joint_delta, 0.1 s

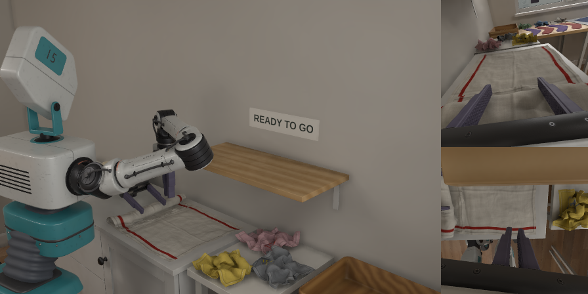R joints 145 66 -123 128 -63 93 79, 320 -280 239, 0 -1 -100, -39 -92 0, 13. L joints 57 25 -71 71 -48 60 -86, 472 -67 86, -21 -92 -33, -97 23 0, 100. Torso joints 301. Base. Camera -827 -1206 839, 81 51 -29, 53 -85 -1

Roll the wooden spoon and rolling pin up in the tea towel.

R500500500499500500500500 L499492496499492492499500 B500500500
